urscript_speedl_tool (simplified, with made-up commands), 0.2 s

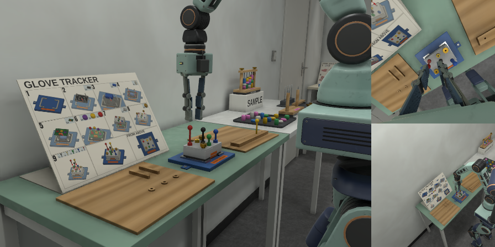R 26 176 944, 0 100 -1, 82 1 58, 26. Base. Camera 1147, 0 22 98, 100 -1 0

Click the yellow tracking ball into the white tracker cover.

speedl(in_tool([0.036, 0.200, -0.005, 0.00, 0.00, 0.00]), a=5)
rq_move(204)
set_base([0.000, 0.000, 0.00])
